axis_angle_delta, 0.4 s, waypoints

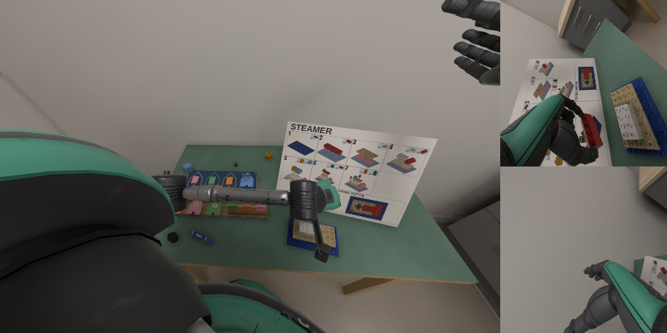R 553 -37 534, 58 80 15, 80 -53 -28, 96, tips 15 -12 123, 21 106 124, 4 106 125, -13 107 122, -28 104 102. L 410 46 121, 31 32 -89, -71 70 1, 40, tips 14 -7 124, 15 -80 125, 7 -45 63, -10 -43 56, -22 -42 50. Base. Head 34 44. Camera 97 46 578, 55 40 -73, 56 -83 -4

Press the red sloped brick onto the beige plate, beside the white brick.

right position: 0.0 0.0 0.0
left position: -0.4 -4.6 -1.7; rotation: -0.03 -0.02 -1.00 26.6; gripper: 2.5; thumb: 0.1 -2.4 -0.3; index: 0.3 2.3 -0.5; middle: 0.0 0.0 0.0; ring: 0.0 0.1 0.0; little: 0.0 0.0 0.0
base: 0.0 0.0 0.0
